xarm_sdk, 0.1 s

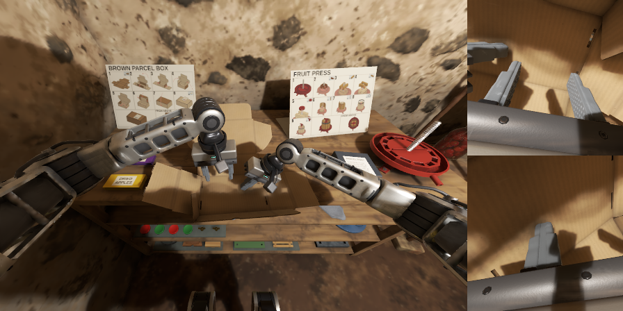R 433 -38 816, 1 56 -83, -1 83 56, 0. L 416 44 899, 0 -5 -100, -7 100 -5, 60. Base. Head 0 45. Camera 120 0 1282, 71 0 -71, 0 -100 0
right.set_servo_cartesian([432.9, -38.3, 816.2, 146.2, 0.8, -180.0])
right.set_gripper_position(0)
left.set_servo_cartesian([415.5, 43.8, 898.8, -177.3, -0.5, -175.8])
left.set_gripper_position(463)
base.move(0.0, 0.0, 0.0)
head.move(-0.1, 45.0)

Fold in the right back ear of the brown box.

right.set_servo_cartesian([430.1, -40.6, 807.2, 138.2, -0.1, -180.0])
left.set_servo_cartesian([417.6, 38.3, 847.8, -179.7, -0.6, -175.9])
